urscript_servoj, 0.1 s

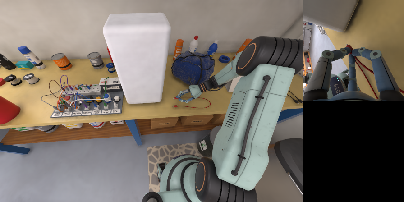R joints 27 41 102 52 70 29, 461 -35 52, 5 77 -63, -1 -63 -77, 6, tips 0 -17 146, 8 0 140, -8 0 140. Torso joints 317. Base. Head -5 55. Camera 41 204 639, 57 -5 -82, -9 -100 0
servoj([0.4629, 0.7239, 1.7787, 0.8997, 1.2159, 0.5141])
rq_move(245)
set_thumb([0.000, -0.017, 0.146])
set_index([0.008, 0.000, 0.140])
set_middle([-0.008, 0.000, 0.140])
set_torso([0.317])
set_base([0.000, 0.000, 0.0000])
set_head([-0.0857, 0.9584])

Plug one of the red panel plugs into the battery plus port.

servoj([0.4771, 0.6070, 1.8198, 0.8992, 1.2256, 0.5378])
rq_move(248)
set_thumb([0.000, -0.015, 0.146])
set_index([-0.008, -0.003, 0.130])
set_middle([0.007, -0.003, 0.130])
